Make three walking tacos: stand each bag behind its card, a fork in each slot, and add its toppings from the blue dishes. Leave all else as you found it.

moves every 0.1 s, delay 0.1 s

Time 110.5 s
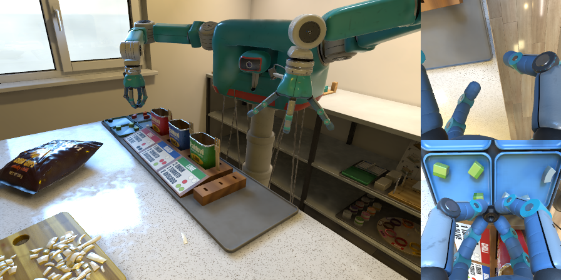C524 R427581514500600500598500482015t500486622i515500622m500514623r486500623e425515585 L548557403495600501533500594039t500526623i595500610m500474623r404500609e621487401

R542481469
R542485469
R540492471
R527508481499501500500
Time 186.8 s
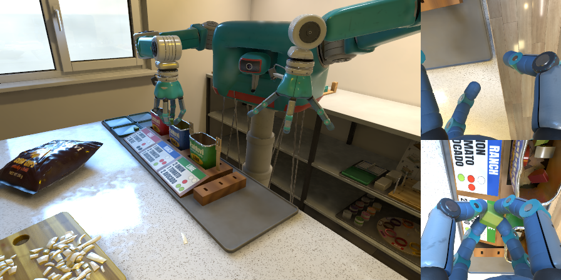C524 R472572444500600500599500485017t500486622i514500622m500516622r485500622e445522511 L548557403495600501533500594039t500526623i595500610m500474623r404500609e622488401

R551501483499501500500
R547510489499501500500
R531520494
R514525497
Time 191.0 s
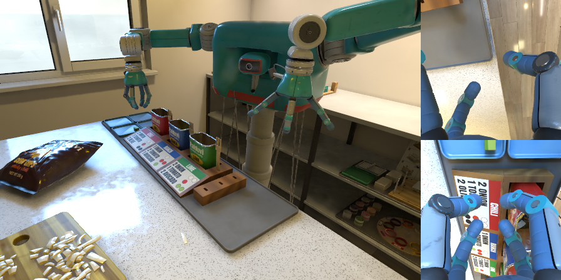C524 R431577498505600493598494482031t500478623i522500623m500522623r478500623e423522571 L548557403495600501533500594039t500526623i595500610m500474623r404500609e622489401

R488531517499500500500
R496531506
R499518501
R500505500
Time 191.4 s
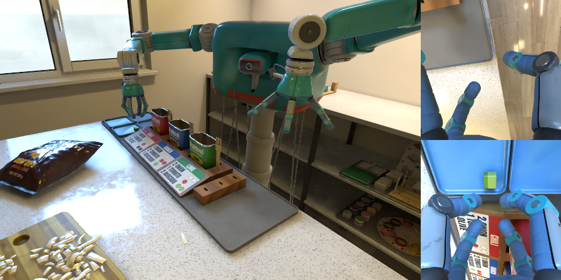C524 R427590504505600493598494483031t500478623i522500623m500522623r478500623e424526580 L548557403495600501533500594039t500526623i595500610m500474623r404500609e622489401

hold
hold
R501498500500500499500
R501498500
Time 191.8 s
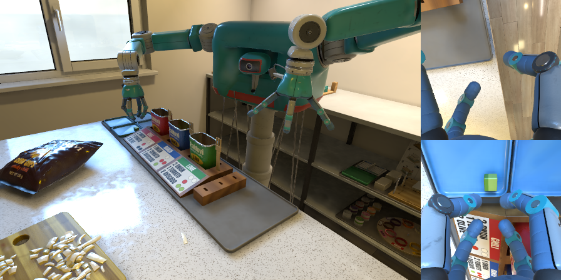C524 R427590504505600493598494482031t500478623i522500623m500522623r478500623e424527580 L548557403495600501533500594039t500526623i595500610m500474623r404500609e622489401

R499504502499498499500i501500500r499500500
R497515505496495499500
R496522506495494498500
R497524505496495498500
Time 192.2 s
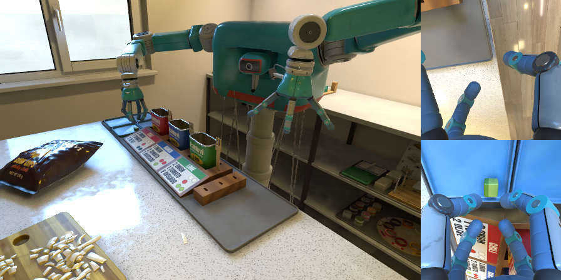C524 R426595505507599490599491487031t500478623i523500623m500522623r477500623e425528581 L548557403495600501533500594039t500526623i595500610m500474623r404500609e622489401

R498521503
R500515501499499500500
R500509501
R501503501
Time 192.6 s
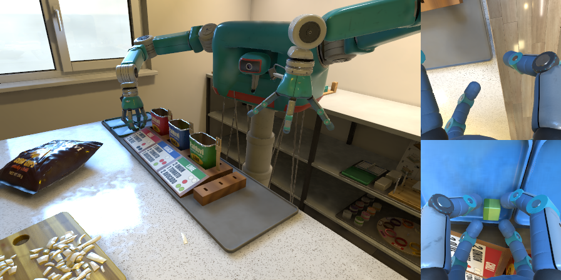C524 R425603506509599487599490491031t500478623i523500623m500522623r477500624e426532583 L548557403495600501533500594039t500526623i595500610m500474623r404500609e622489401

hold
Rt500504500i496500500m500495500r505500500
Rt500505500i495500500r506500500
Rt500505500m500495500
Rt500505500i495500500m500494500r506500500
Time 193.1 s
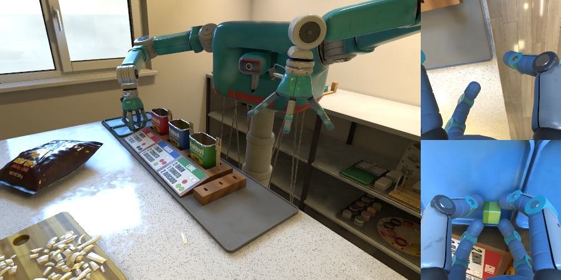C524 R425604506509599487599490491026t500481623i520500623m500519623r480500624e426533583 L548557403495600501533500594039t500526623i595500610m500474623r404500609e622489401

Rt500502499i497500499m500496498r504500498
Rt500505497i492500496m500492496r509500496
Rt500506497i491500496m500491496r510500496
hold
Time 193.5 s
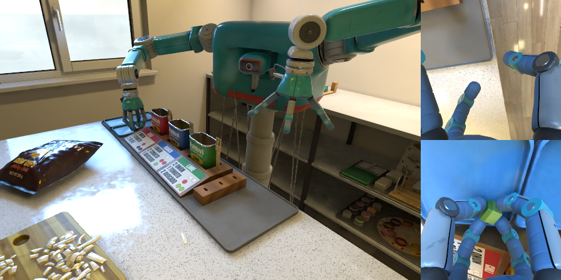C524 R425604506509599487599490491018t500484623i517500623m500515622r484500623e426533583 L548557403495600501533500594039t500526623i595500610m500474623r404500609e622489401

Ri494500498r506500498
hold
hold
R501484500e498489498
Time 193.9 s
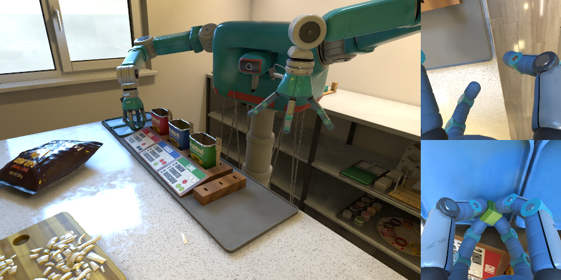C524 R425604506509599487599490491015t500485622i516500622m500514622r486500623e426533583 L548557403495600501533500594039t500526623i595500610m500474623r404500609e622489401

R502469497501501500500
R505460487502501501500
R509459477
R515464467501501501500
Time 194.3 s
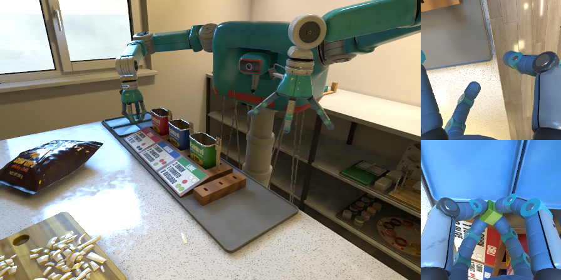C524 R426593504508599488599490490015t500485622i516500622m500514622r486500623e425527581 L548557403495600501533500594039t500526623i595500610m500474623r404500609e622489401

R520472462502501501500
R524479459502501501500
R527485458501501501500
R529489459501501501500
